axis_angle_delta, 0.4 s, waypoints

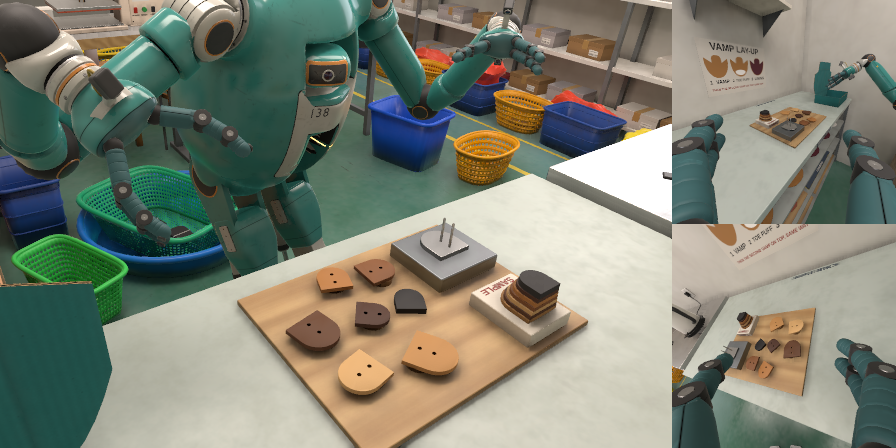R 370 -549 208, 79 25 -55, -1 -90 -43, 114, tips 0 -66 146, 12 65 147, -12 65 147. L 435 124 232, 33 -94 -7, -94 -33 -4, 126, tips 0 75 145, 12 -74 147, -12 -74 147. Base. Camera 781 -884 482, -48 70 -52, 81 59 5

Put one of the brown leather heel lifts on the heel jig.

right position: 8.7 -0.4 -2.7; rotation: 0.38 0.61 -0.69 38.1; gripper: 10.9; thumb: 0.0 0.1 0.0; index: 0.0 -0.1 -0.1; middle: 0.0 -0.1 -0.1
left position: 0.0 0.0 0.0
